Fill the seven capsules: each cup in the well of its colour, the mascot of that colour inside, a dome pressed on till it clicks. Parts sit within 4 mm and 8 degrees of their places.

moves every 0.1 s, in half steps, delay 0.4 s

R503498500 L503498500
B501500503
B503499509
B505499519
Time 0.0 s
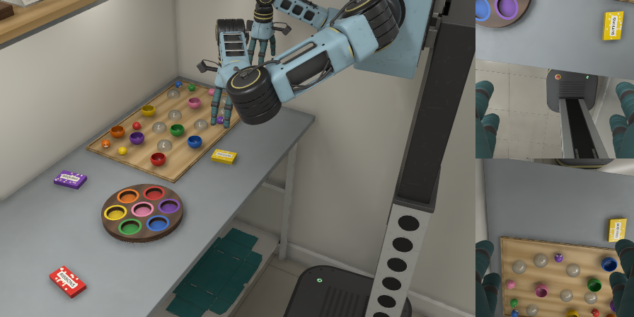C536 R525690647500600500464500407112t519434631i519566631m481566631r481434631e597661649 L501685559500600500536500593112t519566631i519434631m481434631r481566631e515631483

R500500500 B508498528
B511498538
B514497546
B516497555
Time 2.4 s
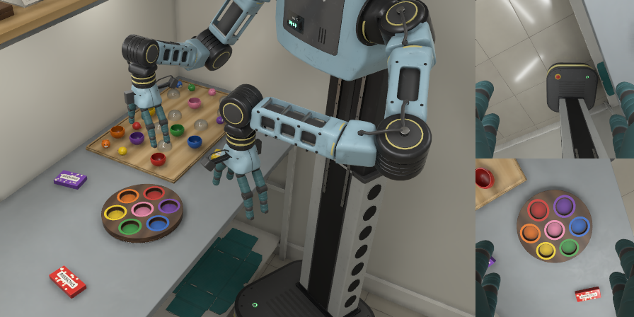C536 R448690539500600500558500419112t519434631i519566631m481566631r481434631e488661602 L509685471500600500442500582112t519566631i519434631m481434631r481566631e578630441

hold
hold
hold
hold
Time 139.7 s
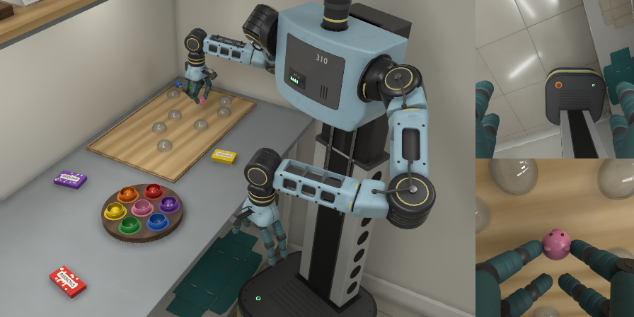C536 R469744672500600501435500424023t518482631i519521631m481511628r481490628e542695651 L520727478500600500436500577112t519566631i519434631m481434631r481566631e593673454

R468498356497520500500e466530468
R469498355497520500500e460524476
R468498356497518500500
R468498356497518500500
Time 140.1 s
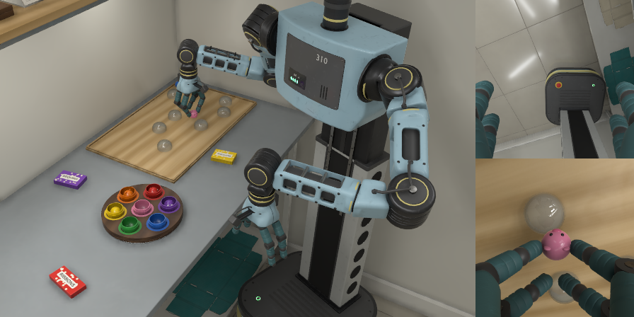C536 R463744649500600501428501431023t518482631i519521631m481511628r481490628e539701644 L520727478500600500436500577112t519566631i519434631m481434631r481566631e593673454

R468498356497518500500
R469498355497518500500
R469498355499518502500
R468498356499518502500
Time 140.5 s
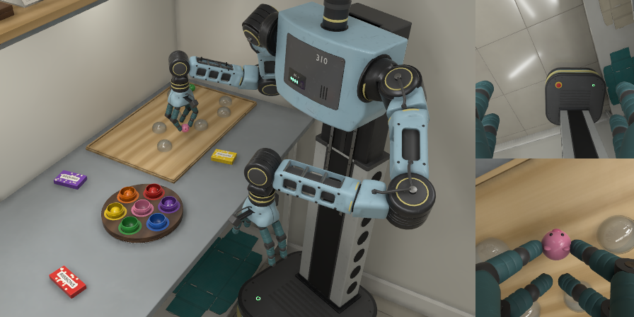C536 R458744627500600501421500438023t518482631i519521631m481511628r481490628e532705639 L520727478500600500436500577112t519566631i519434631m481434631r481566631e593673454

R468498356499520502500
R468498356497520500500
R468498356497518500500
R469498357498518499500
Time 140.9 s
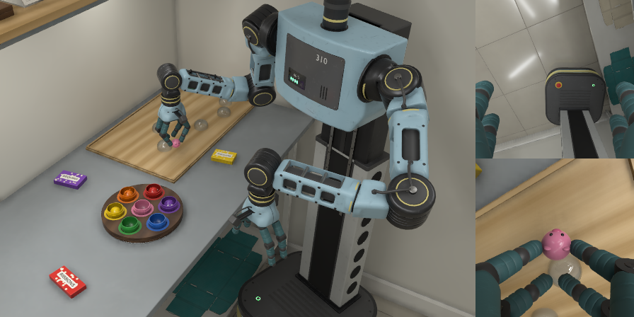C536 R453744604500600501415500447023t518482631i519521631m481511628r481490628e522710629 L520727478500600500436500577112t519566631i519434631m481434631r481566631e593673454

R469498357499518502500
R468498356499518502500
R468498356499518502500
R468496359499518502500
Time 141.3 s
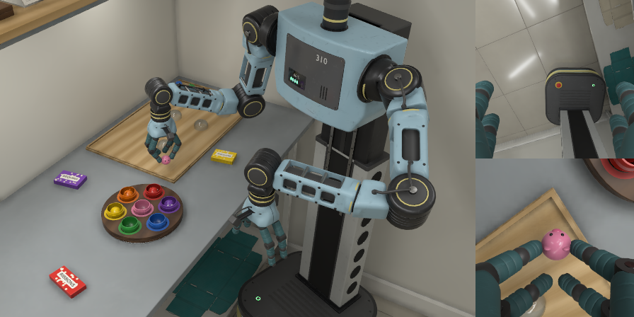C536 R449744585500600500411500455023t518482631i519521631m481511628r481490628e515712619 L520727478500600500436500577112t519566631i519434631m481434631r481566631e593673454

R471496369499518502500
R473498383499518502500e469470402
R480498407497520500500e481472417
R486498431497518500500
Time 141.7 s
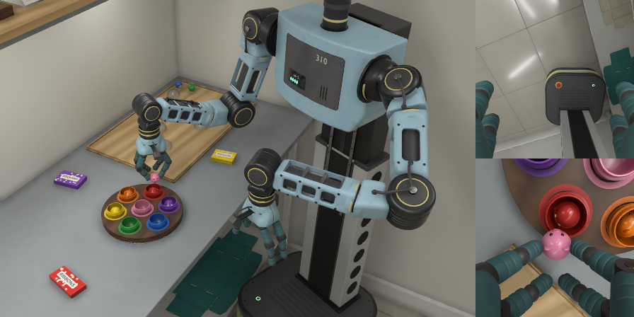C536 R443744560500600501406500465023t518482631i519521631m481511628r481490628e504711600 L520727478500600500436500577112t519566631i519434631m481434631r481566631e593673454

R493498458
R497500480499508502500
hold
hold
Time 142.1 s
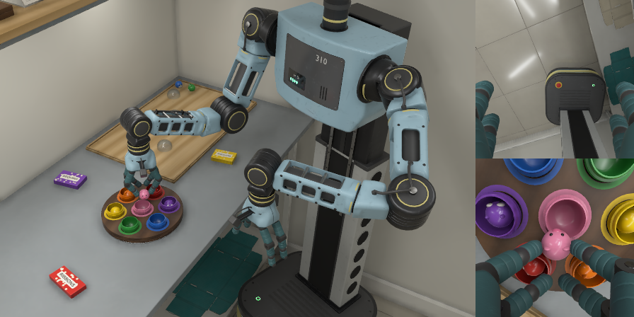C536 R439743544500600501403500474023t518482631i519521631m481511628r481490628e500707589 L520727478500600500436500577112t519566631i519434631m481434631r481566631e593673454

hold
hold
R502498501
hold
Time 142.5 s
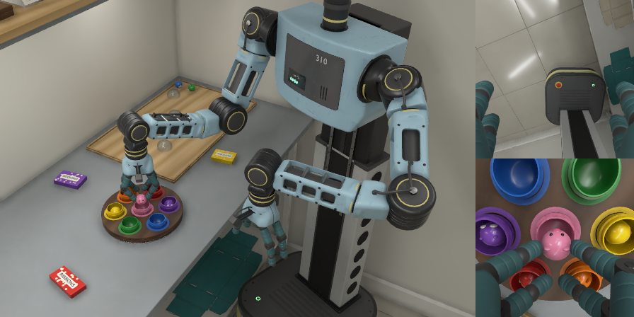C536 R439743541500600500402500478023t518482631i519521631m481511628r481490628e499705584 L520727478500600500436500577112t519566631i519434631m481434631r481566631e593673454

R500496503
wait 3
R504504498515500503500
R505510493530500507500
R507512487543500509500
R507512487547500509500
R507508487549500510500
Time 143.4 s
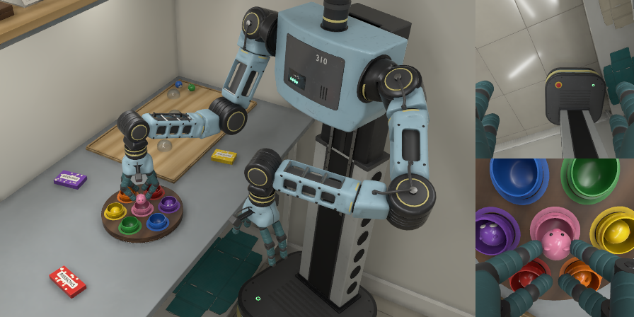C536 R438743541500600500402500478023t518482631i519521631m481511628r481490628e499705584 L520727478500600500436500577112t519566631i519434631m481434631r481566631e593673454

R504502491546500511500
R502498494535500510500
hold
R502498501
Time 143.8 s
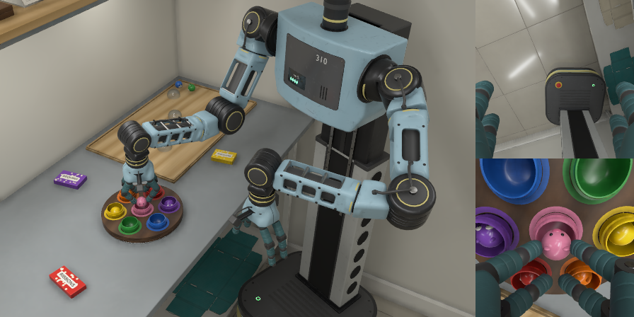C536 R439745539496597522402500478023t518482631i519521631m481511628r481490628e496702579 L520727478500600500436500577112t519566631i519434631m481434631r481566631e593673454

hold
hold
hold
Rt500504499i500493498
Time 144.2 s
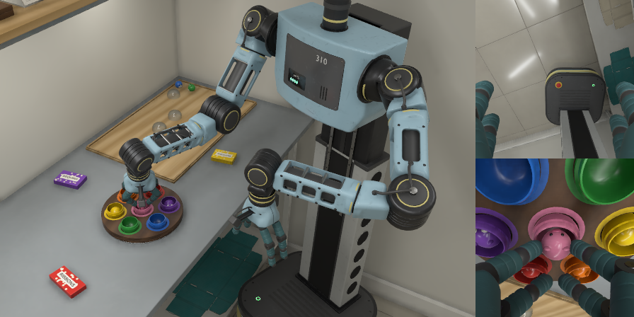C536 R439745538491592539402500478023t518482631i519521631m481511628r481490628e494699575 L520727478500600500436500577112t519566631i519434631m481434631r481566631e593673454

Rt500501499i500498499
Rt500499500i500501500m500501500r500499500
Rt500497500i500503500m500503500r500497500
Rt500495500i500505500m500506500r500494500
Rt500494500i500505500m500510502r500489502
Rt500496500i500501500m500510502r500489502
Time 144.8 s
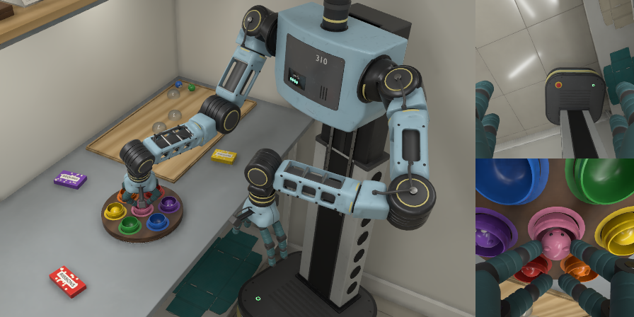C536 R439745538491591539402500478024t518481631i519522631m481511628r481490628e494699575 L520727478500600500436500577112t519566631i519434631m481434631r481566631e593673454

Rm500508502r500491502
R500500503498500499500r500494501
R499500504485500497500m500503501
R499500509470500493500m500502501r500498501
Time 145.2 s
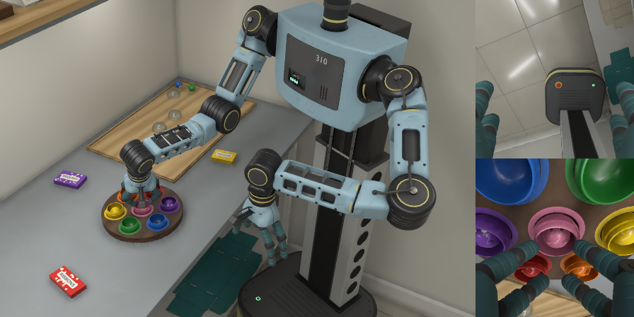C536 R439745538491591539402500478034t518476631i519526631m481518629r481483629e494699575 L520727478500600500436500577112t519566631i519434631m481434631r481566631e593673454

R498500513458500490500
R496498517453498491500
R496498517451500490500
R494500515453500491500
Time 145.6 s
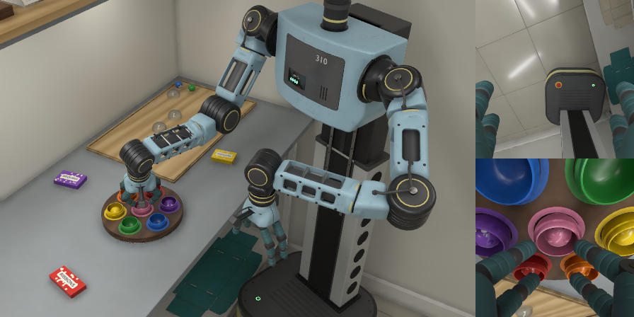C536 R439746538492593536402500478034t518475631i519525631m481524631r481476630e495700577 L520727478500600500436500577112t519566631i519434631m481434631r481566631e593673454

R496500512464500492500
hold
hold
hold
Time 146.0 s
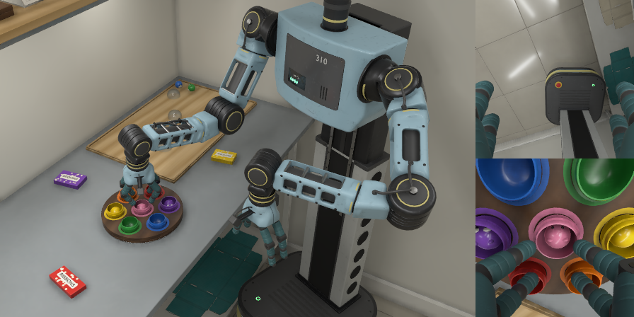C536 R439746540496599515402500478034t518475631i519525631m481525631r481475631e497703582 L520727478500600500436500577112t519566631i519434631m481434631r481566631e593673454

hold
R502498501
R502498504t500499500i500501500m500501500r500499500
R504498515500502500500
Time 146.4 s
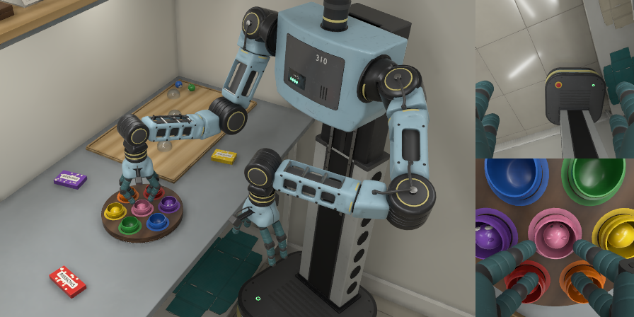C536 R438746541500600500402500478034t518475631i519525631m481525631r481475631e499705585 L520727478500600500436500577112t519566631i519434631m481434631r481566631e593673454

R506498533500504500500
R509498560500506500500
R513500588500506500500
R515500616500508500500
R518500636
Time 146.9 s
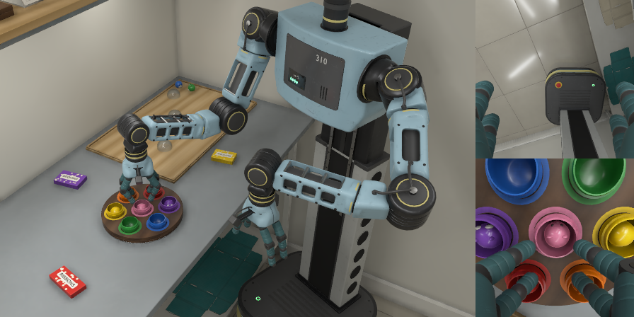C536 R438746541500600500402500478035t518474631i519526631m481525631r481475631e499706585 L520727478500600500436500577112t519566631i519434631m481434631r481566631e593673454

R522500648502508501500
R521500653502506501500
R522500656503506500500
R522500656501506498500
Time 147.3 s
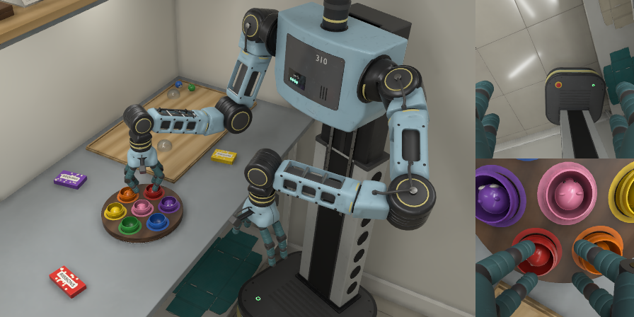C536 R440746557500600499402500482036t518474631i519526631m481526631r481474631e505710595 L520727478500600500436500577112t519566631i519434631m481434631r481566631e593673454

R522498656501506498500
R522498656503508500500
R522498656503508500500
R523500657
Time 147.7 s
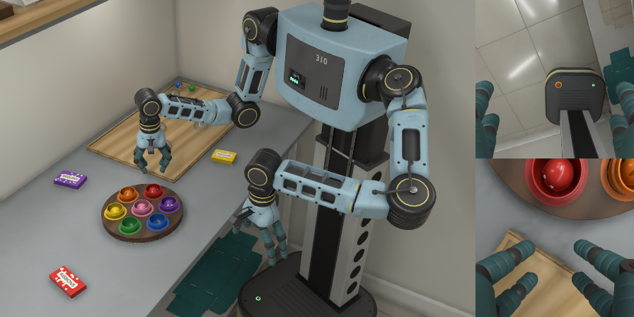C536 R443746581500600499401500486036t518474631i519526631m481526631r481474631e512713608 L520727478500600500436500577112t519566631i519434631m481434631r481566631e593673454

R523500654500506500500
R523500654502506501500
R523498654502508501500
R523498654503508500500
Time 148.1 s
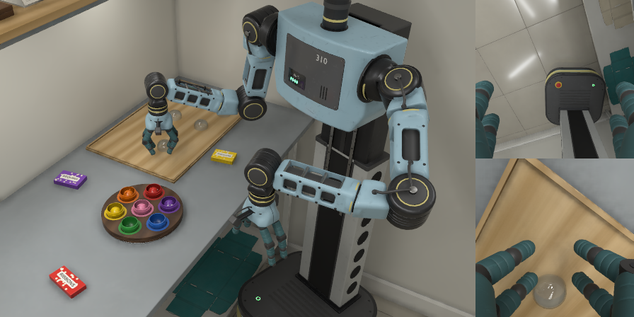C536 R446746602500600499401500489036t518474631i519526631m481526631r481474631e517713617 L520727478500600500436500577112t519566631i519434631m481434631r481566631e593673454

R523498654
R523498654501506498500
R523500654500506500500
R523500654502508501500
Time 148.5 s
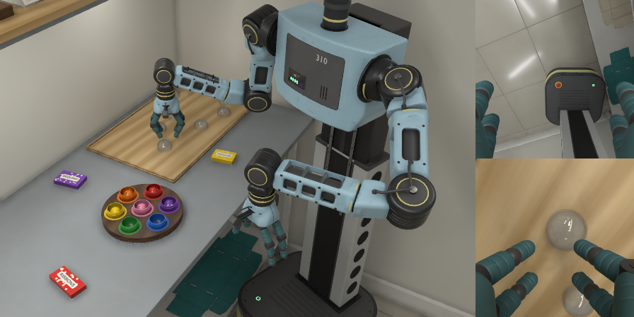C536 R449746629500600499400500493036t518474631i519526631m481526631r481474631e524710629 L520727478500600500436500577112t519566631i519434631m481434631r481566631e593673454

R523500654502508501500
R523498654503508500500
R523498654
R523498654502506501500
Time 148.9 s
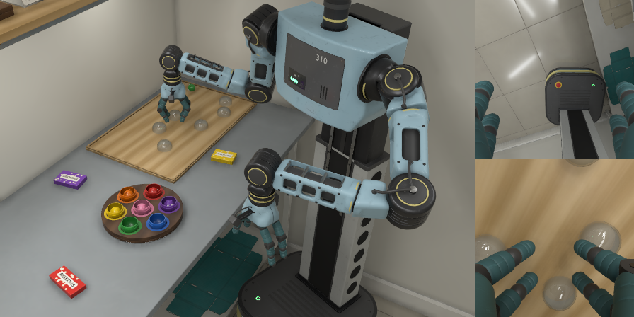C536 R452746650500600499400500496036t518474631i519526631m481526631r481474631e525708635 L520727478500600500436500577112t519566631i519434631m481434631r481566631e593673454

R523500654502506501500
R523500654502508501500
R524500652503508500500
R522498651503508500500
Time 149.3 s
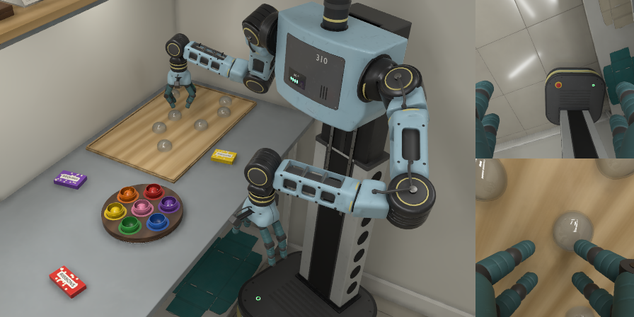C536 R455746677500600499400500500036t518474631i519526631m481526631r481474631e524702646 L520727478500600500436500577112t519566631i519434631m481434631r481566631e593673454

R522498641503508500500
R520498627
R516498598502506501500
R512498573503506500500
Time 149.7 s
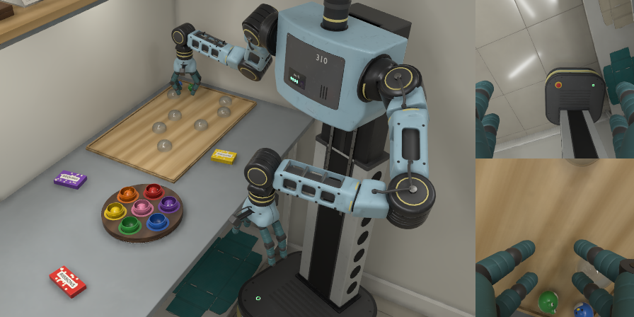C536 R458746701500600499400500504036t518474631i519526631m481526631r481474631e519694655 L520727478500600500436500577112t519566631i519434631m481434631r481566631e593673454

R509500543
R506500522503504500500
hold
hold
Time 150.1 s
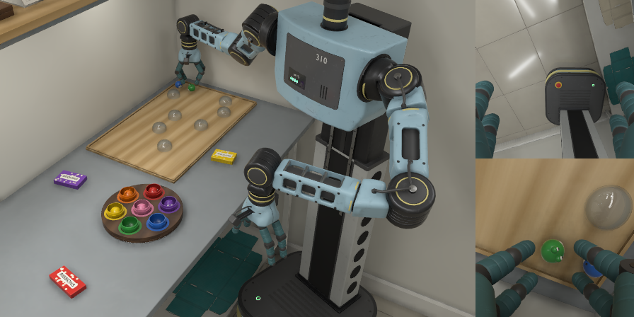C536 R460746718500600499400500507036t518474631i519526631m481526631r481474631e511685661 L520727478500600500436500577112t519566631i519434631m481434631r481566631e593673454

hold
hold
hold
hold
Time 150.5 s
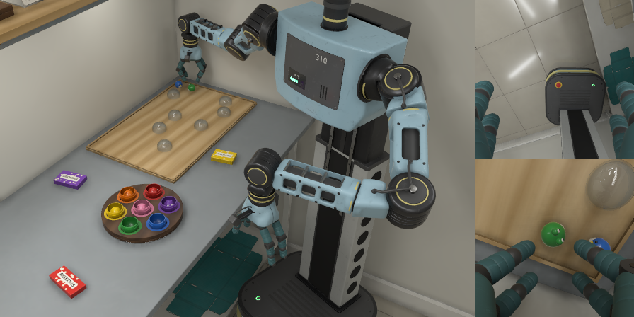C536 R461746721500600500400500509036t518474631i519526631m481526631r481474631e509683662 L520727478500600500436500577112t519566631i519434631m481434631r481566631e593673454

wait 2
R504516498
R504534498
R504542498
R502536497
R501524498
hold
R503504500
